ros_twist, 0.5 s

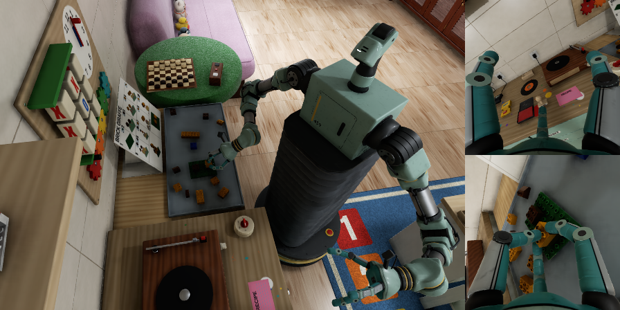R 422 -330 51, 74 -29 -60, -56 22 -80, 18, tips 0 -10 140, 21 1 143, -21 1 144. L 448 380 348, 84 -53 -7, -53 -85 3, 142, tips 0 82 147, 71 -41 147, -71 -41 147. Base. Camera 802 336 1138, -36 -47 -80, -82 57 3

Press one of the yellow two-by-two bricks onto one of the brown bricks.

right_twist: {linear: {x: 0.008, y: -0.002, z: 0.030}, angular: {x: 0.00, y: 0.00, z: 0.00}}
right_gripper: {position: 0.003}
right_thumb: {thumb_x: 0.000, thumb_y: 0.020, thumb_z: -0.013}
right_index: {index_x: -0.022, index_y: -0.013, index_z: -0.020}
right_middle: {middle_x: 0.022, middle_y: -0.013, middle_z: -0.022}
left_twist: {linear: {x: 0.002, y: -0.001, z: 0.000}, angular: {x: 0.00, y: 0.00, z: 0.00}}
left_gripper: {position: 0.142}
left_thumb: {thumb_x: 0.000, thumb_y: 0.000, thumb_z: 0.000}
left_index: {index_x: 0.000, index_y: 0.000, index_z: 0.000}
left_middle: {middle_x: 0.000, middle_y: 0.000, middle_z: 0.000}
cmd_vel: {linear: {x: 0.000, y: 0.000}, angular: {z: 0.000}}
